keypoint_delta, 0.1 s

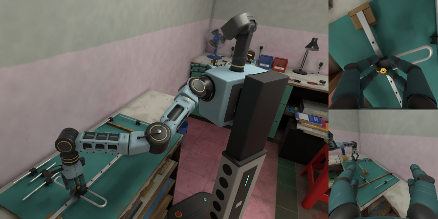R 238 435 1329, -92 7 -39, -40 -12 91, 112, tips 19 -66 131, 19 66 131, -19 66 131, -19 -66 131. L -284 704 633, 0 100 0, -67 0 75, 18, tips 19 17 131, 19 -17 131, -19 -18 131, -19 18 131. Base. Camera 804, 4 47 88, 100 -9 0

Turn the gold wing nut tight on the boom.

R500500500500500500500500500 L497500508517500505483500496m500507498r500493498 B500500500
